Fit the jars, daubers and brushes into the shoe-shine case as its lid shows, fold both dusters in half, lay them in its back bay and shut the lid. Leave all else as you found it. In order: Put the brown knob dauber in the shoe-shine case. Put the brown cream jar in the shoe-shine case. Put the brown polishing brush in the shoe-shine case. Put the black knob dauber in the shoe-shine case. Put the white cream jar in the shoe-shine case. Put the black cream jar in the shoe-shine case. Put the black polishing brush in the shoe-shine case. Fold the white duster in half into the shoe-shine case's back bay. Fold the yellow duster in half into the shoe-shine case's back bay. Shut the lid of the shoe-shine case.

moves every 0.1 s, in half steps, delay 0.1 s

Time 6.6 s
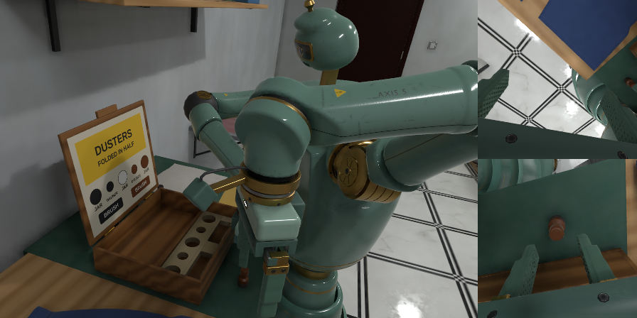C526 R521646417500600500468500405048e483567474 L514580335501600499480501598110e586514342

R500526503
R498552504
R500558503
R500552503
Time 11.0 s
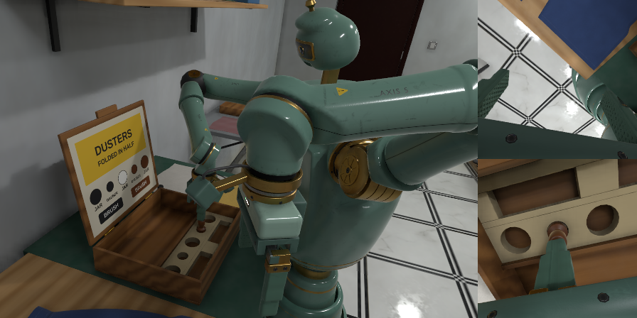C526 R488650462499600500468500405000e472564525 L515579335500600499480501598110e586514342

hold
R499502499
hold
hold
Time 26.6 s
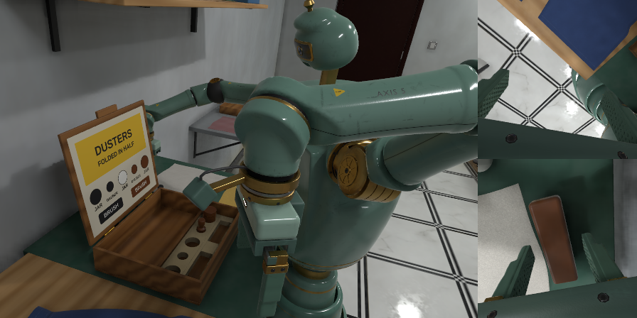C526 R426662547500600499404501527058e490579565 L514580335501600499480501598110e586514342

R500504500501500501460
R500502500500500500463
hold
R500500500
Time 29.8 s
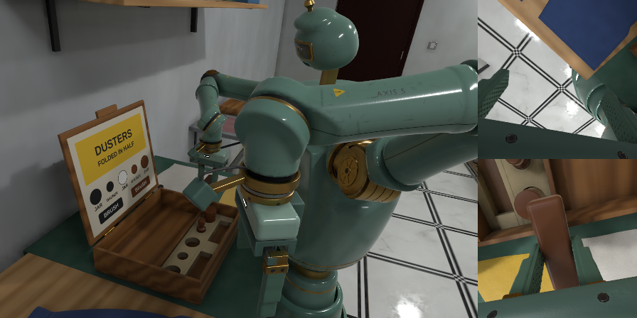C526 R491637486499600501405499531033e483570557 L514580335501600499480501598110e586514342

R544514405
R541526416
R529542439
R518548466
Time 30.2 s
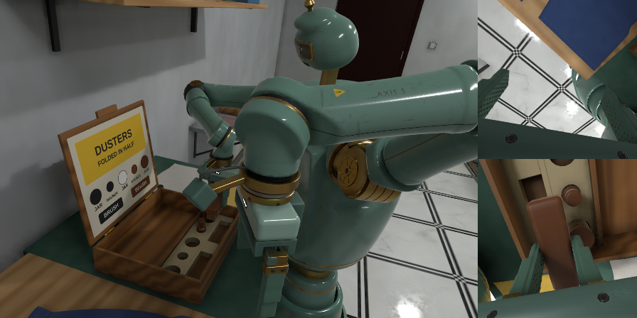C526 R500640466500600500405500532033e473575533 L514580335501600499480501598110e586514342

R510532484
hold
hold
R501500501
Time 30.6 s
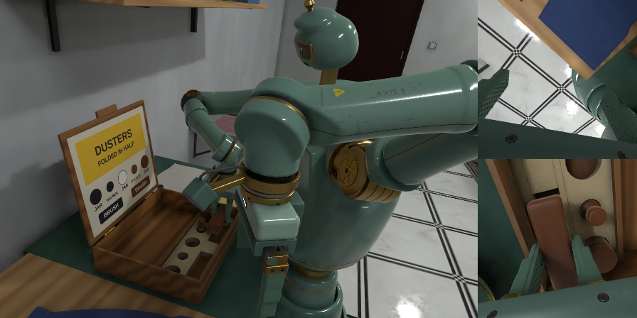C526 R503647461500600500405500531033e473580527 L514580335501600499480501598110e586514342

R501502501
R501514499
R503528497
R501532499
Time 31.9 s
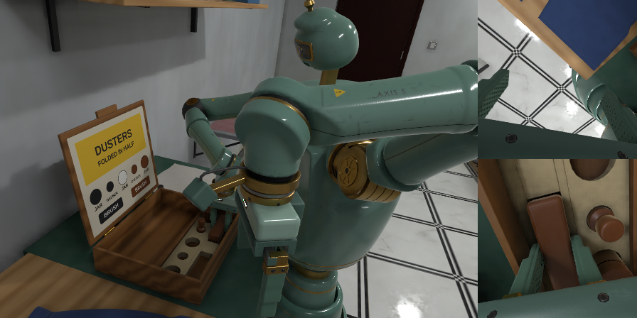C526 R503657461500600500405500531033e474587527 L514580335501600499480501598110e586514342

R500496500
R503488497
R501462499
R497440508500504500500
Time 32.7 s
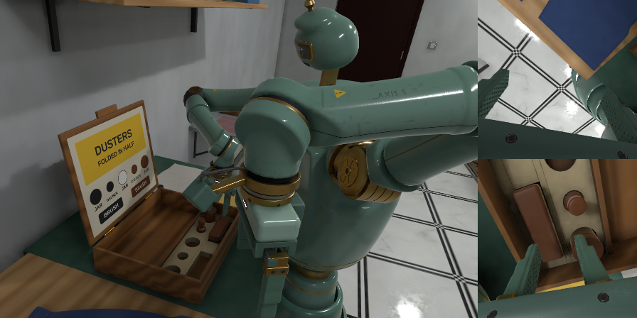C526 R498645469497600499409498541041e475578537 L514580334501600499480501598110e586514342

R442498597497538508500
R442500597497538508500
R440500598497538508500
R439500597497538508500
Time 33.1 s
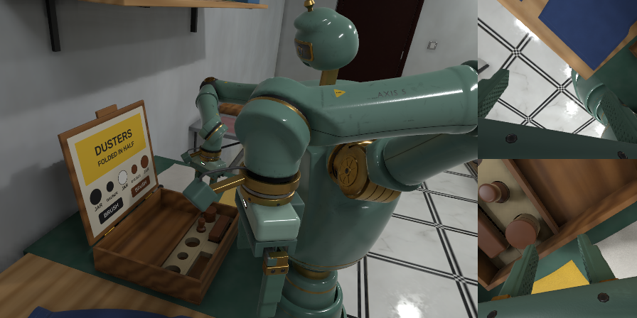C526 R485643489491600497424495564048e487575562 L514580335501600499480501598110e586514342

R439500594495538510500
R438500590494538508500
R434498577494536508500
R430498562492538509500
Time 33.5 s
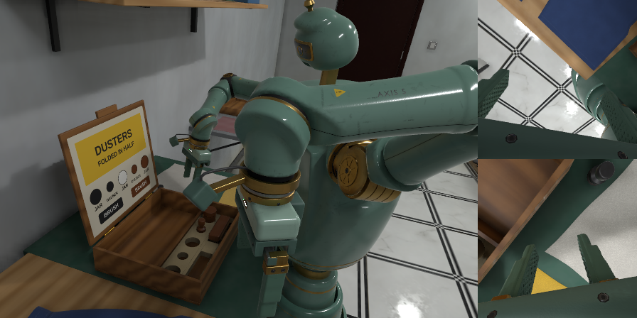C526 R472644509484599496445495583048e503574578 L514580335501600499480501598110e586514342

R422500532491538508500
R416500505491534508500
R422510484493530507500e459504472
R439518476494522505500
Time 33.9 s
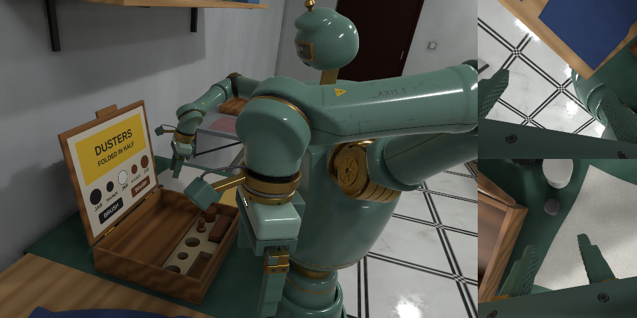C526 R454644516477597495472499596048e503574578 L514580335501600499480501598110e586514342

R466514482497512505500
hold
R499500499
R501500499500500500500
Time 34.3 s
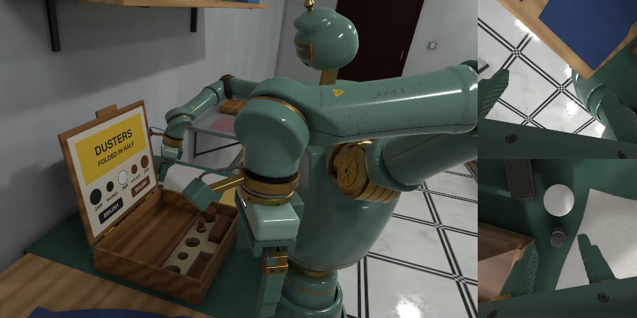C526 R447646514474597495480500598048e500575576 L514580335501600499480501598110e586514342

R501500499499502499500
R502500506495508494500
R503500516491516490500
R506500522487522485500
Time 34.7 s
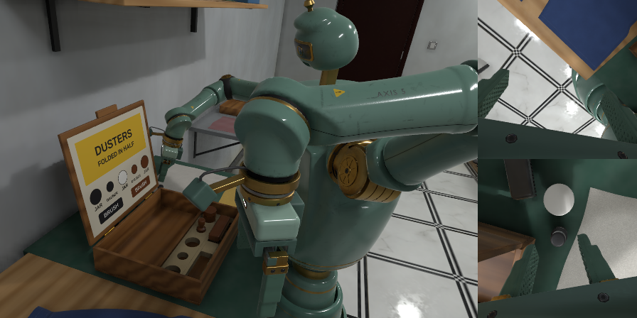C526 R447647514476597494483502598048e500575576 L514580335501600499480501598110e586514342

R506498522486526481500
R506498522486528478500
R506500524487528479500
R506500522487526479500
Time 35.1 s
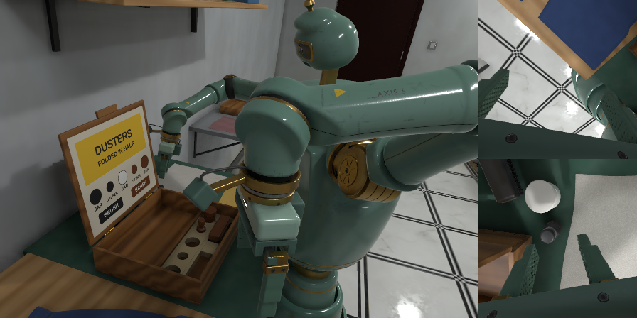C526 R448646519487598488502513599048e503575578 L514580335501600499480501598110e586514342

R505500517489526478500
R503498513490528477500
R504498507490528477500
R501498501491526478500
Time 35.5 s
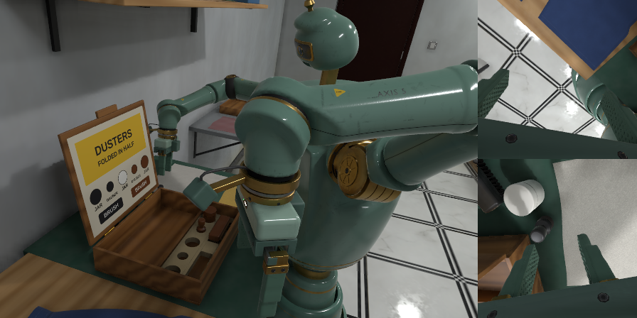C526 R449647523500598480525519595048e504575578 L514580335501600499480501598110e586514342

R500500494493526477500
R499500487493526474500
R498498483494526476500
R497498479496526474500
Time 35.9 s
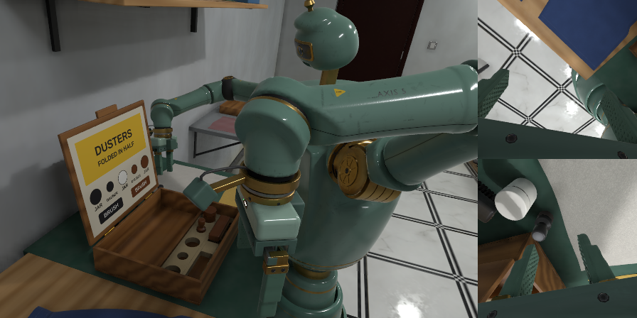C526 R449647522513596473547518587048e501577576 L514580335501600499480501598110e586514342

R496498474496526474500
R496498471496526474500
R497498473499524474500
R497498476499520477500
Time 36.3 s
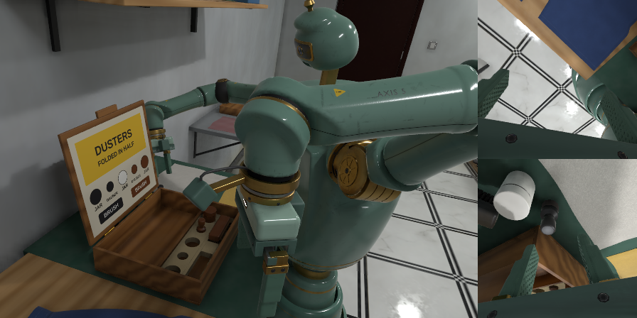C526 R449646516526590466567508574048e494579570 L514580335501600499480501598110e586514342

R497498481498516480500
R499498490499510490500
R500498497500504497500
hold
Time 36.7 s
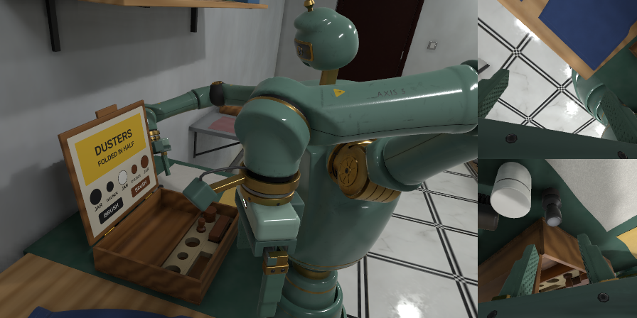C526 R448646512533587463575500566048e492580567 L514580335501600499480501598110e586514342

hold
R501524501
R501548501
R503556500
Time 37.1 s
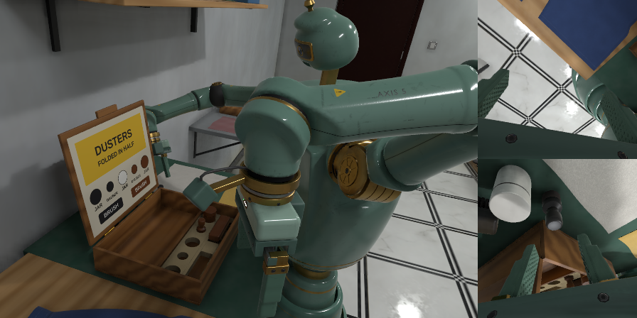C526 R448650512533587463575500566048e492581566 L514580335501600499480501598110e586514342

R501548501
R500532500
R500516500500500500460
R500506500500500500460
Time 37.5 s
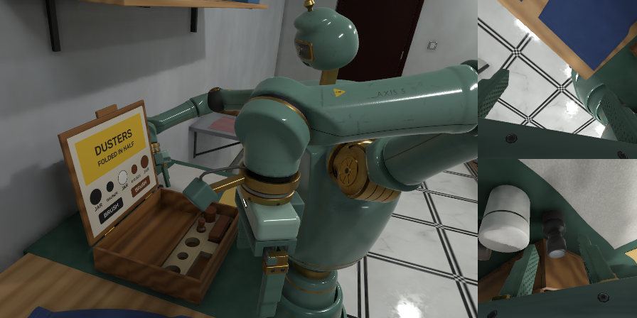C526 R448658512533587463575500566048e491586564 L514580335501600499480501598110e586514342

R501502501501500501460
hold
hold
R501486501
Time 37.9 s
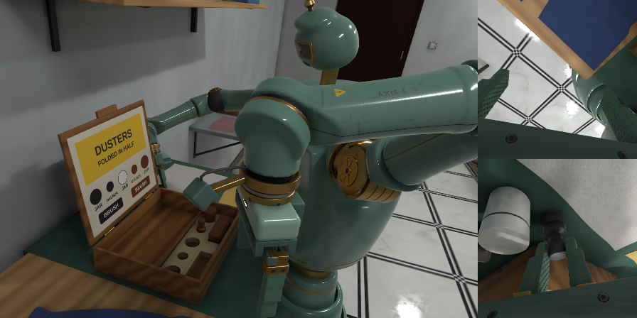C526 R448659512533587463575500566020e491586564 L514580335501600499480501598110e586514342

R501468501
R500444500
R501432499
R501452499499500499500
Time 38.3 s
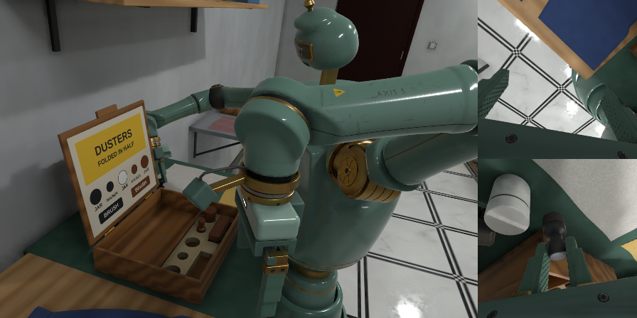C526 R448651513532587463575500566020e492583566 L514580335501600499480501598110e586514342

hold
hold
R500500500
R501494501
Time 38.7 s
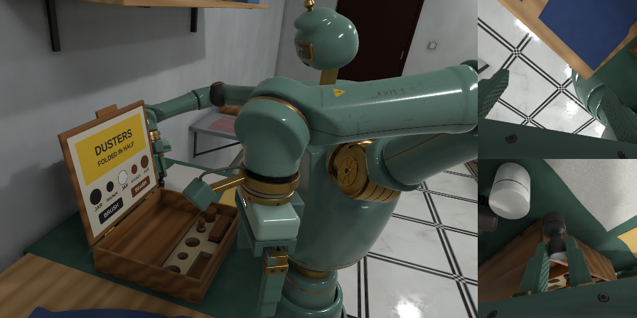C526 R448647512533587463575500566020e492581567 L514580335501600499480501598110e586514342

R502464506
R506436513
R523436538
R543456555
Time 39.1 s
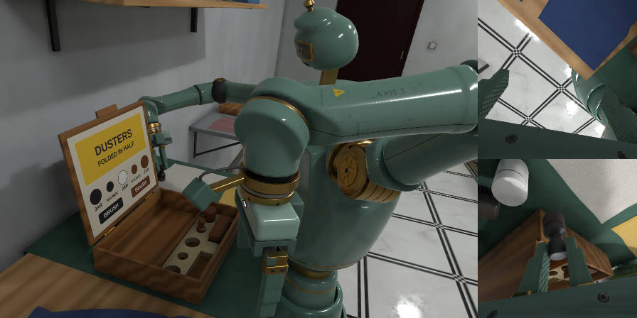C526 R449638515532587463575500566020e493578569 L514580335501600499480501598110e586514342

R573478537e560478553
R595492502
R598498466
R589500440
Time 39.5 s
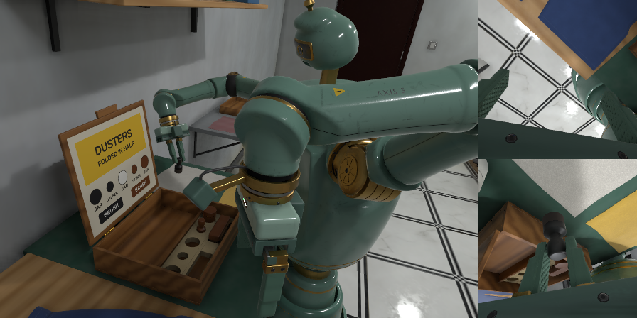C526 R465634520532587463575500566020e505573580 L514580335501600499480501598110e586513342

R566500418
R543500403
R524500394
R514498389
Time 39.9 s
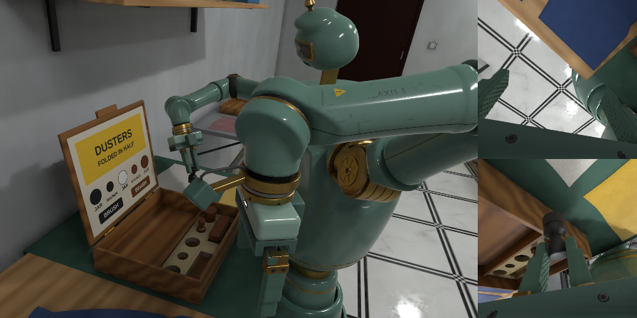C526 R478634502533587463575500566020e505575580 L514580335501600499480501598110e586513342

R505498388
R504500387e431514428
R501500387
R501498390
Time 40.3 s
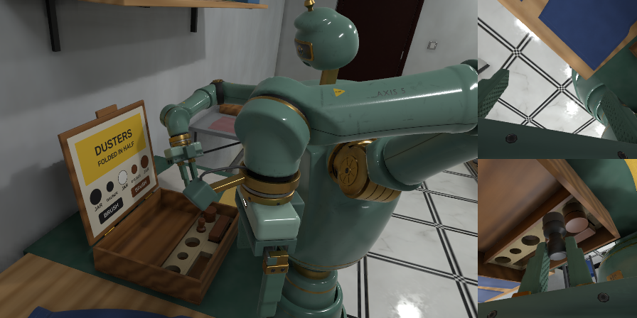C526 R479634475533587463575500566020e488579563 L514580335501600499480501598110e586513342

R501498387
R501500387
R503502385500500500500
R501504390
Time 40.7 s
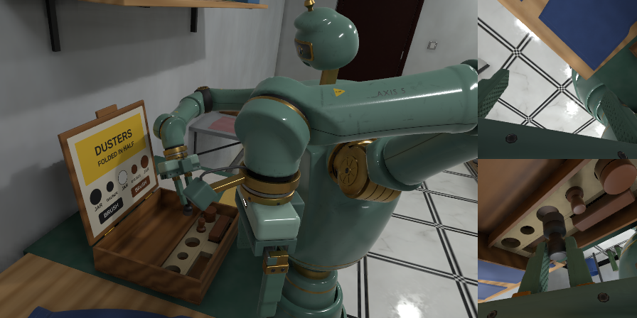C526 R479634455533587463575500566020e480582548 L514580335501600499480501598110e586513342

R501512395
R501524408
R503540434
R501548459
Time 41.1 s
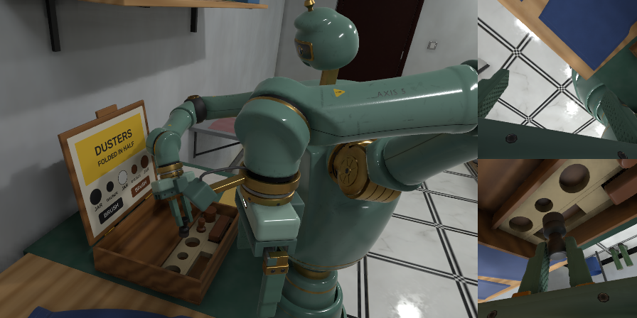C526 R480639433533587464575499567020e474586524 L514580335501600499480501598110e586513342

R500532482
hold
hold
hold
R501516501
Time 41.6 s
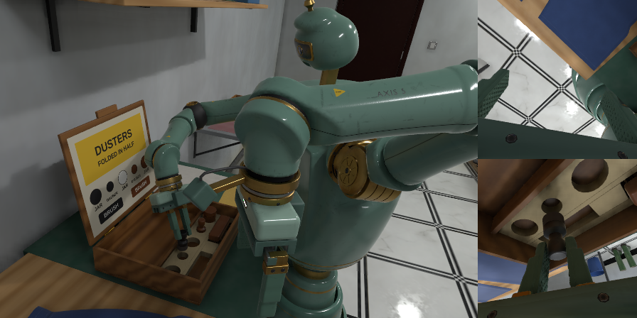C526 R480643430533587463575500566020e474589522 L514580335501600499480501598110e586513342

R500532503
R500536503
R501532501
R501530501
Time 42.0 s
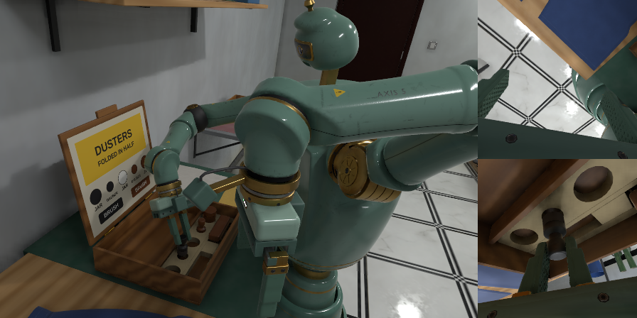C526 R480649431533587463575500566020e475592522 L514580335501600499480501598110e586514342

R500532503
R500530503
hold
hold
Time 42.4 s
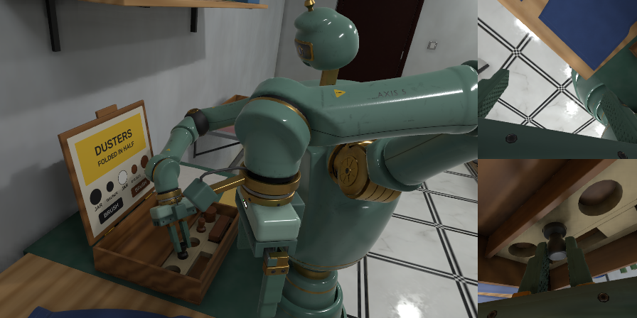C526 R480654431533587463575500567020e476595522 L514580335501600499480501598110e586514342

hold
R500500503500500500515
R500498503500500500511
hold
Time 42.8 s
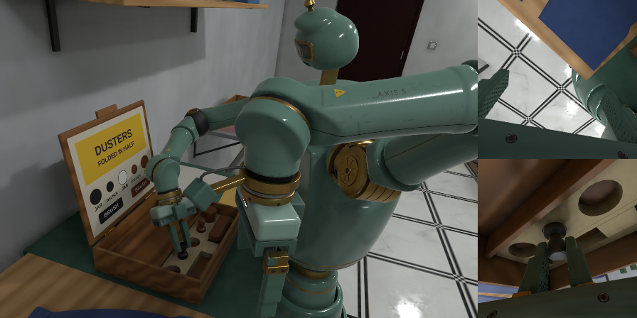C526 R480654431533587463575500567029e476595522 L514580335501600499480501598110e586514342

R501490501
R501466504501502499500
R499444514503504500500
R494450551504508502500
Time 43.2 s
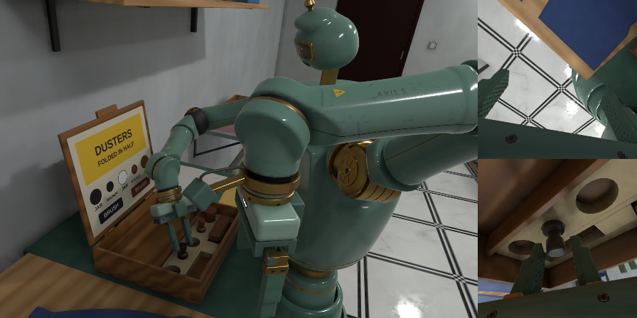C526 R480651431533587463575500566031e476593523 L514580335501600499480501598110e586514342

R487470588508512503500
R486486608510516502500
R486494614511518504535
R485500612511518504500
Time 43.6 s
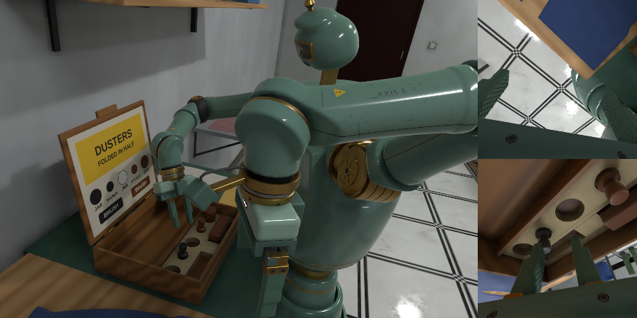C526 R477644447528589465581498559031e477587537 L514580335501600499480501598110e586514342

R486500611511518504500
R486502611510518502500e543476585
R486502611508518503500e549472582
R486502614510518505500
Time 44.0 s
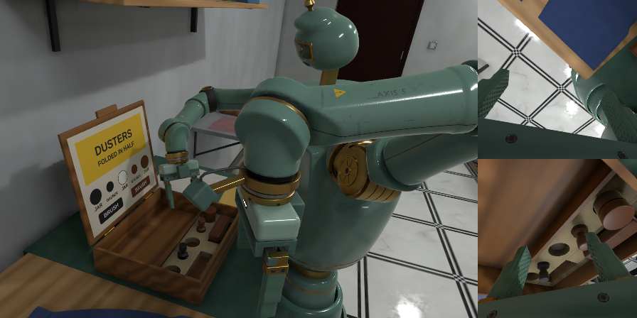C526 R474643474520593468589497546066e488581562 L514580335501600499480501598110e586514342

R484500615510518505500
R485500612510518505500
R480502611510520505500
R467502607508520503500
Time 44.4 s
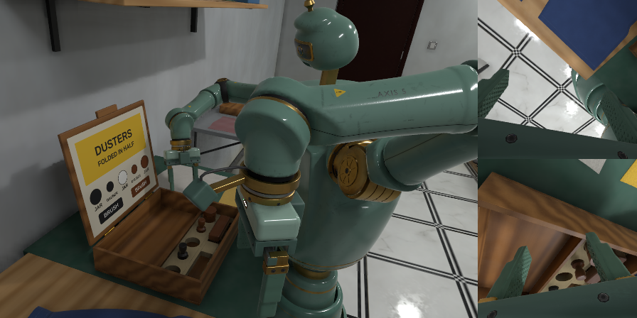C526 R471643495513595471594498534066e498577573 L514580335501600499480501598110e586514342

R452500596507518505500
R426500571505514503500
R406500538504508502500
R395502508503504503500
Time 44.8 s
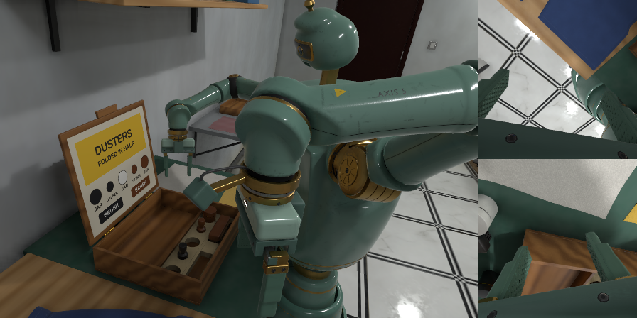C526 R460644515506596474598499522066e506575580 L515580335500600499480501598110e586514342

R393506488e434504444
R409514482
R433520485
R465516491
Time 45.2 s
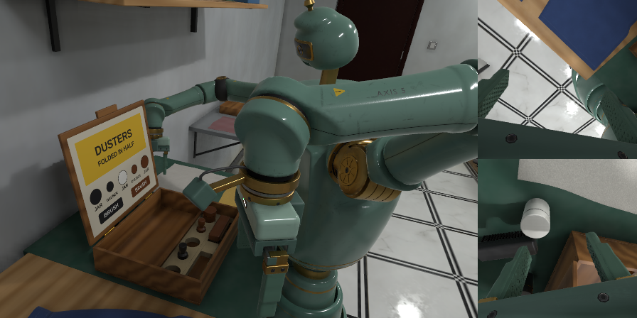C526 R439645514506597475598500520066e494576569 L514580335501600499480501598110e586513342

hold
R499500499
hold
R500504500
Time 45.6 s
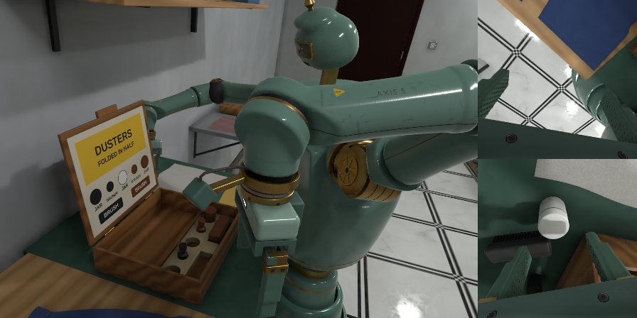C526 R434647513505597475598500520066e491578566 L514580335501600499480501598110e586513341

R499528501
R497552503
R499560501
R500554500
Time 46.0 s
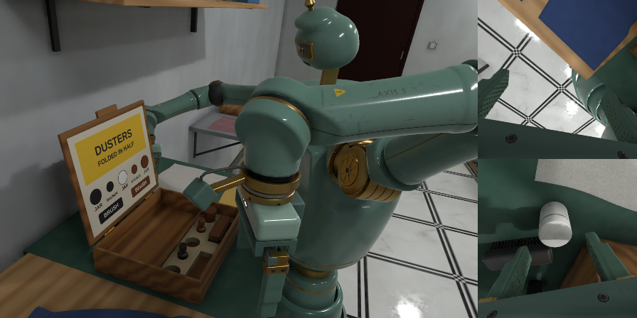C526 R434653513505597475598500520066e490580565 L514580335501600499480501598110e586513341

R500536500
R500518500500500500460
R500506500500500500460
R500502500500500500460
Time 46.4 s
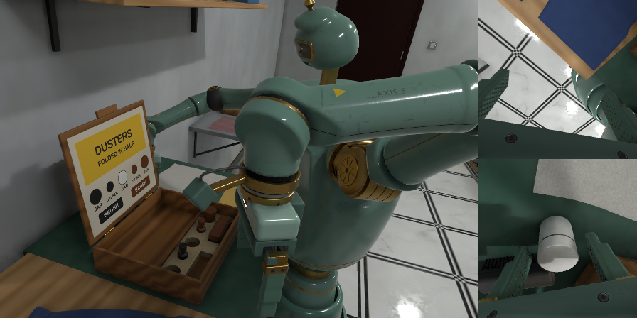C526 R434661513505597475598500520052e490584563 L514580335501600499480501598110e586513341

R500502500500500500490
R500498500500500500490
R500486500500500500490
R500468500
R501442499
